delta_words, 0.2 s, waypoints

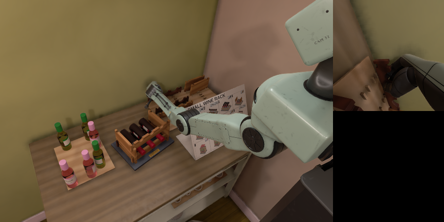R 9 953 1126, 52 75 41, -57 -5 82, 6, tips 20 44 148, 30 70 149, 8 69 150, -13 49 73. Base. Camera 1012, 4 70 72, 100 -6 0

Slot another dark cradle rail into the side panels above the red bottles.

R right 1 up 21 tipaway 0 close 6t501516495i499493498m499490496r500501498
